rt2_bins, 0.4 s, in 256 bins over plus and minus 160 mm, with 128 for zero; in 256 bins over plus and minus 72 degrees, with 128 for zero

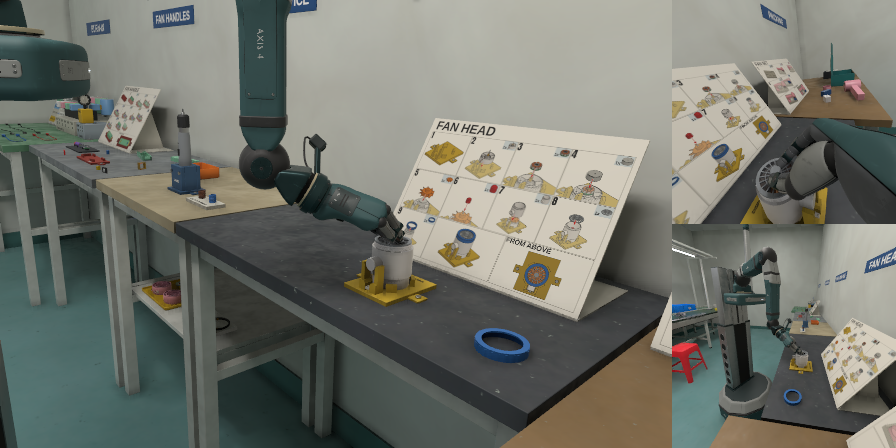R 625 -102 96, 68 39 -63, 50 -86 1, 3, tips 16 35 124, 16 60 125, 7 45 63. Base. Camera 321 -860 343, 26 93 -27, 97 -26 4

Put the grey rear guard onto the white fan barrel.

0 128 128 128 128 128 128 233 127 115 131 126 141 131 128 128 128 128 128 128
